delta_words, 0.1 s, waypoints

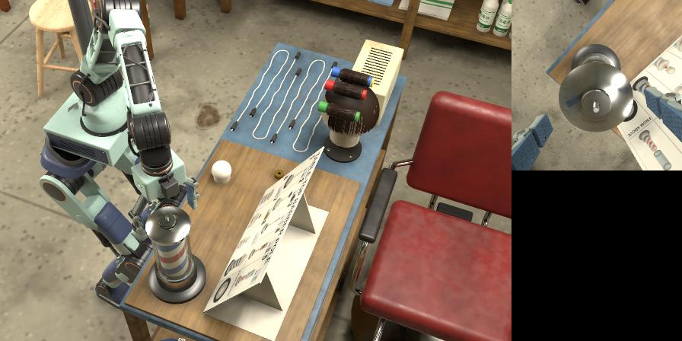R -187 1153 802, 2 100 -3, 80 0 60, 121. Base. Camera 1446, 1 77 63, 100 -1 0

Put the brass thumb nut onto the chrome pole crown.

R left 1 up 22 away 7 tipaway 0 B500500500
